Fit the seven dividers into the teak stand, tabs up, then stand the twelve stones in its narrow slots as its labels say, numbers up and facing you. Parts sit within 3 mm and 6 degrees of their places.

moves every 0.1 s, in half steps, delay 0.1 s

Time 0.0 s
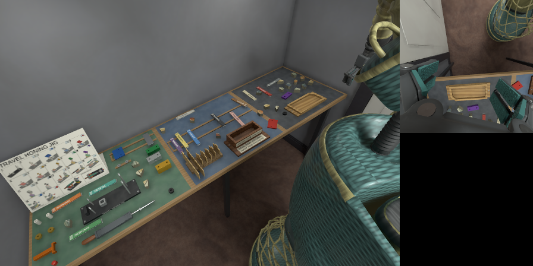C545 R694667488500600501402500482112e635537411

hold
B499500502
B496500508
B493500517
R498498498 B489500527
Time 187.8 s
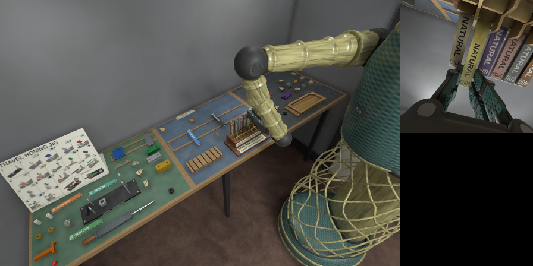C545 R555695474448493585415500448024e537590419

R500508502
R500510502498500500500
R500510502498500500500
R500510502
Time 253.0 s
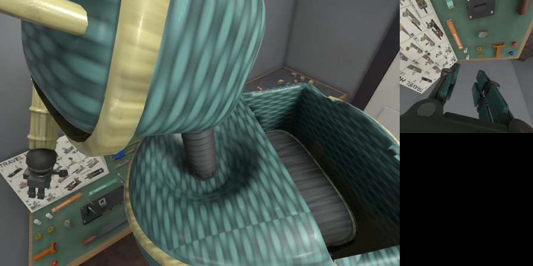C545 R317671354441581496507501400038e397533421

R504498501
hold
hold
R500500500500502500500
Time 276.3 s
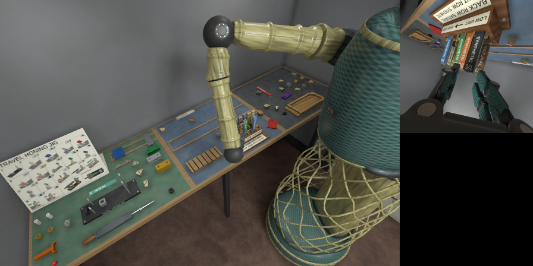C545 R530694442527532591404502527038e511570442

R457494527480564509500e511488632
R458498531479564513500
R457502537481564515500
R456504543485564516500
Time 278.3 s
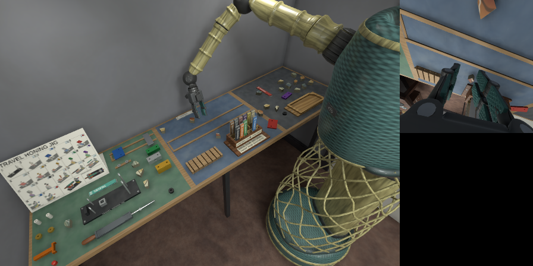C545 R478708498514591460586508550038e551570543

R454518555519564507500
R454518555519564505500
R454520553519564505500
R454518551520564502500
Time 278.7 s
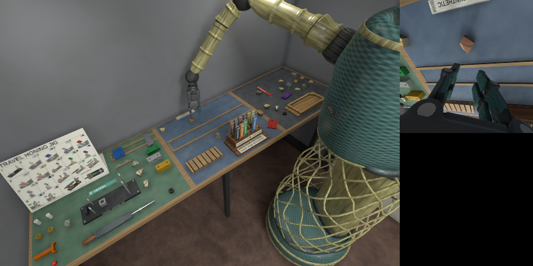C545 R468712510493595470599509505038e549565541

R454518551520564500500
R454518551519564497500
R457520549519564495500
R457520547518564493500
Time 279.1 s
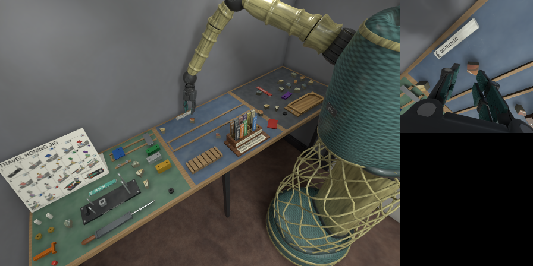C545 R458716523484598489591510459038e539561526

R458518543516562493500
R463516538514556490500
R468514531512550492500
R476512522509538494500
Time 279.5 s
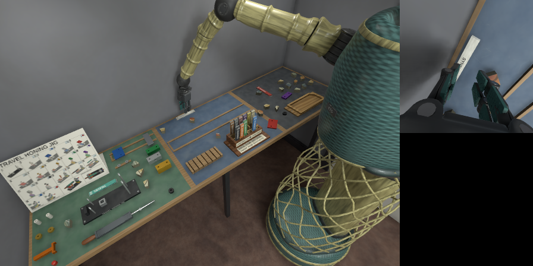C545 R450720533489599505565511425038e525565507

R481508515507526495500
R491504506505514497500
hold
hold
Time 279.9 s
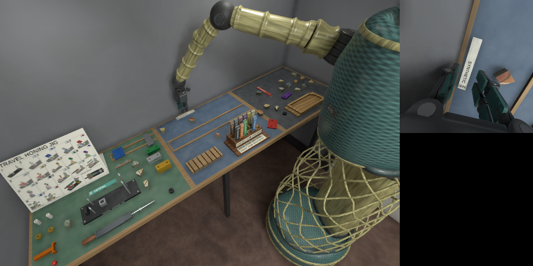C545 R446722536493599510551512415038e520571499

R500498498500500500500
hold
R498500498500500500495
R489510492
R476522486502500498500
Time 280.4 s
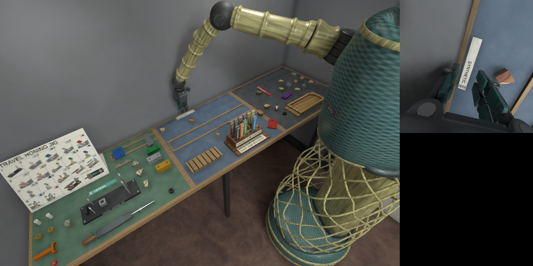C545 R446722535493599510551512415035e519571498

R460538476503500496500e474558463
R450548471503500496500
R465548480
R485536493
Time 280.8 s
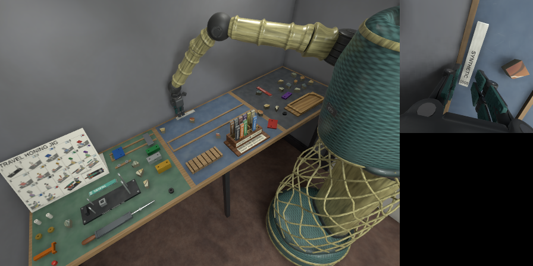C545 R438730531495599511552512415033e515583492

R498518500
hold
R500498498
hold
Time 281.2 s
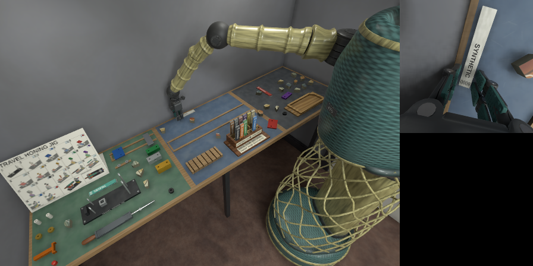C545 R436735531495599511552512415033e514589491

hold
hold
R502498500500500500483
hold
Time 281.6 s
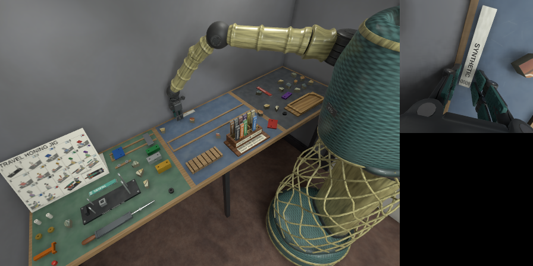C545 R436735530495599511552512415033e514589491

R500498498
hold
hold
hold
R500488498500500500490
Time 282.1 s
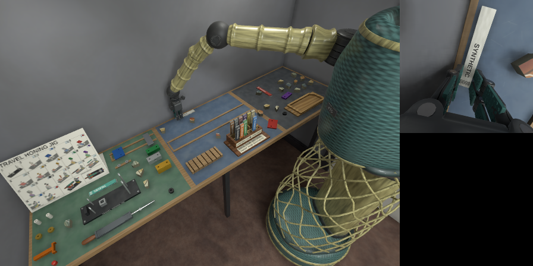C545 R436735530495599511552512415024e514589491

R500468500
R504438499
R511408494
R520396489
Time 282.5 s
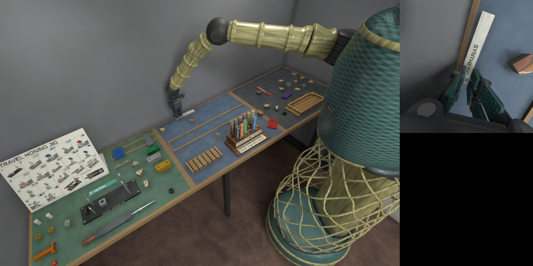C545 R436728531495599511552512415014e515582491

R518432493
R509478497
hold
R498504502
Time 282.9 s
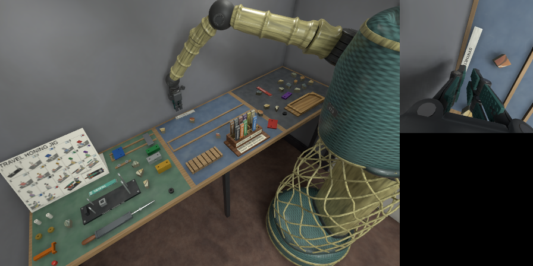C545 R439714529494599511552513415014e517568490

hold
hold
hold
R500500498
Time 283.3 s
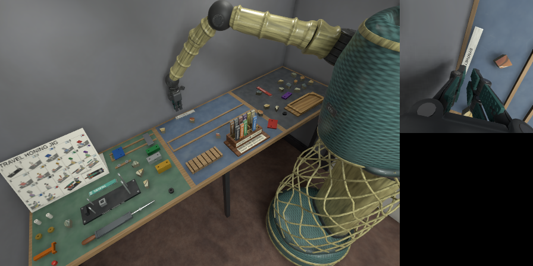C545 R439714529495599511552512415014e517569490

hold
R504502503500500500524
R509508506502502502500
R518518511506504503500
